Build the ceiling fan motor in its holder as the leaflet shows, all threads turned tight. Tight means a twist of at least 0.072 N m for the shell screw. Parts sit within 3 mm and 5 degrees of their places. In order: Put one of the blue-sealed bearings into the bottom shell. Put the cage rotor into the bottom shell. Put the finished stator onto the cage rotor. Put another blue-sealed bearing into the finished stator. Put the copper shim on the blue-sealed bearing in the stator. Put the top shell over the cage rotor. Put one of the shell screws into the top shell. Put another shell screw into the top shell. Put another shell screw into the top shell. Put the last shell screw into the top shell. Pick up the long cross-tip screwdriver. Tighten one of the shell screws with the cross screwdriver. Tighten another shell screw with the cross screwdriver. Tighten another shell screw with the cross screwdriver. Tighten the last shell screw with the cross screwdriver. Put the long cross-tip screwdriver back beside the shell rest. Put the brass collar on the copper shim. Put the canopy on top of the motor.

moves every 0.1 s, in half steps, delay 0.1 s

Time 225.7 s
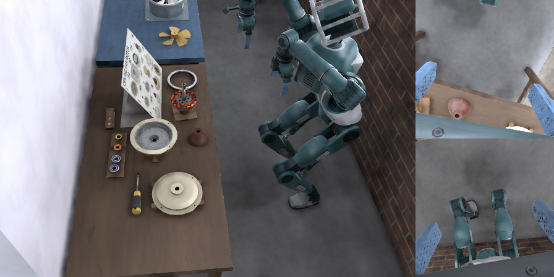C550 R544752610500600501480500598110e581710673 L578762550500600500521501402110e625720492

hold
R500496500 L500494500
R500482500e500482500 L500482500e500482500
R500466500e500464500 L500466500e500464500
R500454500e500456500 L500454500e500456500
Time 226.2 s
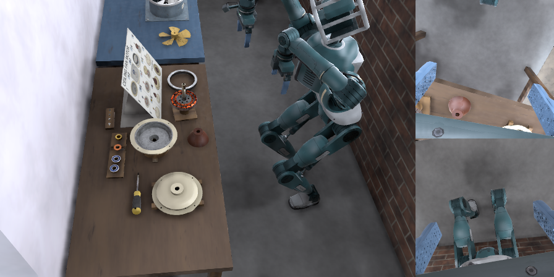C550 R544748610501600501480500598110e581708673 L578759550500600501521501402110e625719493

R500450500e500458498 L500450500e500456502
R500454500e500458498 L500454500e500458502
R500458500e500460500 L500458500e500460500
R500460500e500460500 L500460500e500460500
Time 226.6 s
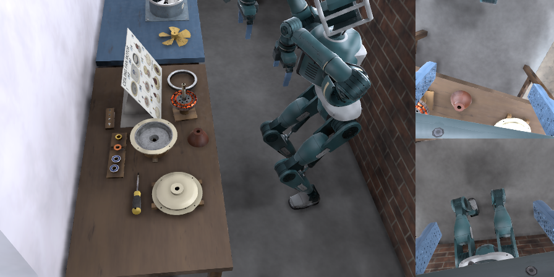C550 R544738610500600501480500598110e581699673 L578749550500600500521500402110e625709493

R500462500e500460500 L500462500e500460500
R500470500e500460502 L500472500e500462498
Re498476504 L500486500e500478496
hold
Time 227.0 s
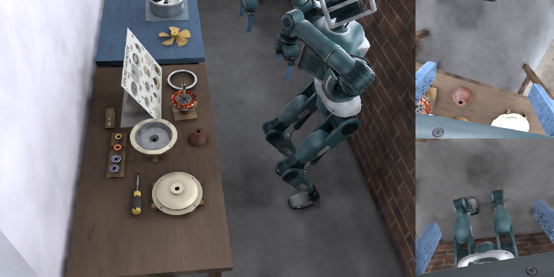C550 R544731610500600500480500598110e581690673 L578741550500600501521501402110e625700493

hold
R500498500
hold
L500500500
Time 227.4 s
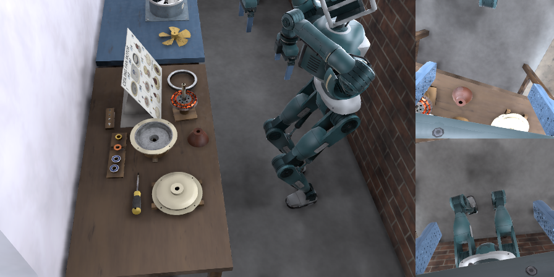C550 R544731610501600500480500598110e581689673 L578741550500600501521501402110e625700492

B503502499
B509506497
B517511494
B524515491
